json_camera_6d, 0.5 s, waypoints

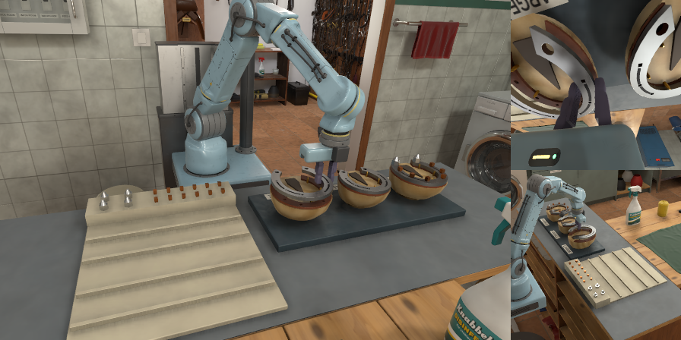R 179 17 823, -4 90 44, 95 -10 30, 22. Base. Camera 486, 3 -90 -44
{"arm": {"position": [0.179, 0.017, 0.823], "rotation": [-0.313, -0.427, 0.848, 0.949, -0.099, 0.300], "gripper": 0.022}, "base": [0.000, 0.000, 0.000]}

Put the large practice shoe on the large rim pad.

{"arm": {"position": [0.178, 0.032, 0.830], "rotation": [-0.313, -0.425, 0.849, 0.948, -0.089, 0.304], "gripper": 0.000}, "base": [0.000, 0.000, 0.000]}
